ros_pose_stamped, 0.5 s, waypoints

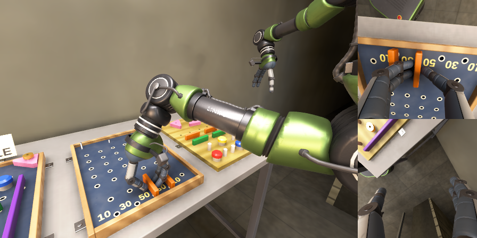R 685 -52 186, 0 0 -100, 100 0 0, 126, tips 0 -75 146, 12 74 147, -12 74 147. L 222 469 21, 3 -5 -100, -53 85 -6, 16, tips 0 16 144, 12 -17 146, -12 -17 146. Base. Camera -129 412 336, 93 -5 -36, -5 -100 0
right_pose: {position: {x: 0.6848, y: -0.0520, z: 0.1857}, orientation: {x: -0.707, y: -0.707, z: 0.002, w: 0.000}}
right_gripper: {position: 0.1261}
right_thumb: {thumb_x: 0.0000, thumb_y: -0.0748, thumb_z: 0.1456}
right_index: {index_x: 0.0115, index_y: 0.0736, index_z: 0.1467}
right_middle: {middle_x: -0.0115, middle_y: 0.0736, middle_z: 0.1467}
left_pose: {position: {x: 0.2218, y: 0.4686, z: 0.0213}, orientation: {x: -0.275, y: 0.961, z: -0.028, w: 0.005}}
left_gripper: {position: 0.0163}
left_thumb: {thumb_x: 0.0000, thumb_y: 0.0165, thumb_z: 0.1440}
left_index: {index_x: 0.0115, index_y: -0.0169, index_z: 0.1461}
left_middle: {middle_x: -0.0115, middle_y: -0.0170, middle_z: 0.1464}
base: {forward: 0.0000, left: 0.0000, turn_left: 0.000}

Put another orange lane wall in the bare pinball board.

right_pose: {position: {x: 0.6846, y: -0.0520, z: 0.1856}, orientation: {x: -0.707, y: -0.707, z: 0.002, w: 0.000}}
left_pose: {position: {x: 0.2334, y: 0.4603, z: 0.0606}, orientation: {x: -0.250, y: 0.968, z: -0.027, w: 0.008}}
left_gripper: {position: 0.0232}
left_thumb: {thumb_x: 0.0000, thumb_y: 0.0205, thumb_z: 0.1450}
left_index: {index_x: 0.0115, index_y: -0.0199, index_z: 0.1461}
left_middle: {middle_x: -0.0115, middle_y: -0.0191, middle_z: 0.1463}
base: {forward: 0.0001, left: 0.0000, turn_left: 0.000}
